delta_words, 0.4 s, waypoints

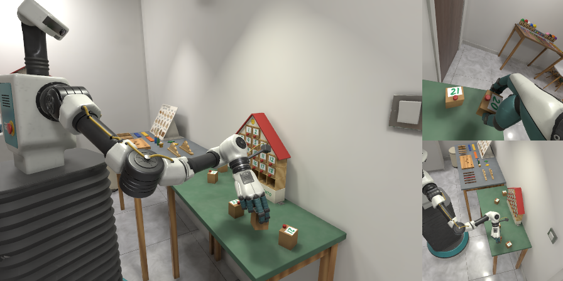R 143 394 636, 21 98 -2, 14 -5 -99, 40, tips 15 19 124, 23 74 125, 7 74 125, -10 40 59, -21 39 54. Base. Camera 506, 0 24 97, 100 2 0

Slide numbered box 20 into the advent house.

R right 10 up 30 away 50 tipnear 5 ccw 27 tipleft 3 close 15t501516497i499492499m500492498r499502498l500501499 B500500500
